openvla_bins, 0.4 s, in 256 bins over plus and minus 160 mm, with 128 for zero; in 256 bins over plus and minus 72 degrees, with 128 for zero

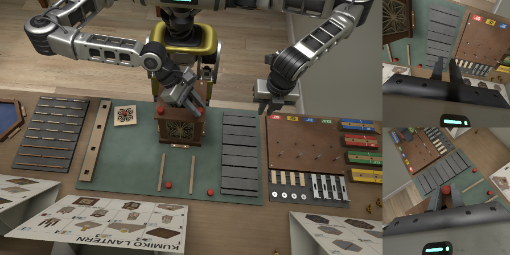R 23 -56 781, 58 61 54, -44 79 -42, 22. L 222 -50 775, -3 45 89, 100 8 -1, 16. Base. Camera 1746, 3 -45 -89

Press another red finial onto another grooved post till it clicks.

127 131 133 128 128 128 2 128 128 128 128 128 128 37 128 128 128
